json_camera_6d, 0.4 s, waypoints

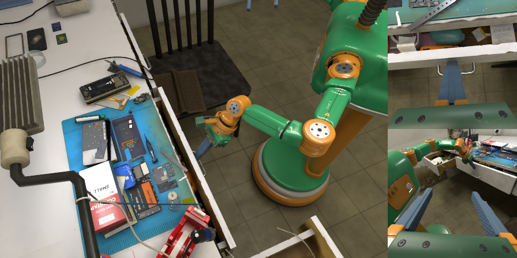R 237 -428 939, -11 96 -27, -94 -2 34, 80. L 11 86 857, -47 64 60, -38 -77 52, 0. Camera 836, -1 -55 -83
{"right": {"position": [0.237, -0.428, 0.939], "rotation": [-0.324, -0.292, -0.900, -0.939, -0.016, 0.343], "gripper": 0.080}, "left": {"position": [0.011, 0.086, 0.857], "rotation": [-0.792, -0.014, -0.611, -0.384, -0.766, 0.516], "gripper": 0.000}}

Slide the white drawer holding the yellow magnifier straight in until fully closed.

{"right": {"position": [0.235, -0.427, 0.939], "rotation": [-0.326, -0.291, -0.900, -0.939, -0.013, 0.344], "gripper": 0.080}, "left": {"position": [-0.038, 0.101, 0.847], "rotation": [-0.732, -0.085, -0.676, -0.385, -0.767, 0.514], "gripper": 0.000}}
